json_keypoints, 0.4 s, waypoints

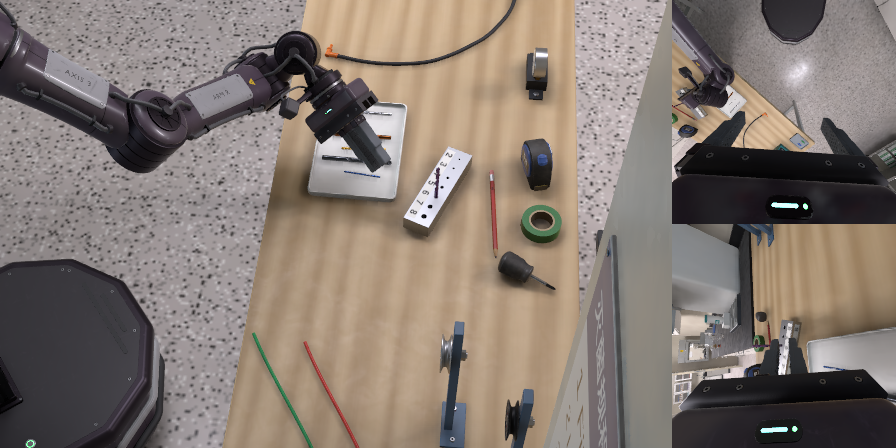R 587 -435 940, 15 -84 -53, -48 40 -78, 13. L 511 -35 1275, 0 0 -100, 0 100 0, 110. Camera -47 -1363 2295, 30 51 -80, 84 -54 -3
{"right": {"points": [569.0, -334.7, 1003.6, 595.3, -441.6, 953.0, 579.6, -428.3, 927.4]}, "left": {"points": [511.6, -35.7, 1394.6, 511.5, 29.6, 1274.8, 511.3, -100.4, 1274.5]}}

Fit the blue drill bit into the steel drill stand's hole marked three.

{"right": {"points": [581.3, -332.9, 1019.1, 585.4, -428.5, 944.9, 580.1, -405.4, 922.1]}, "left": {"points": [511.7, -35.6, 1394.5, 511.6, 29.7, 1274.7, 511.4, -100.3, 1274.4]}}
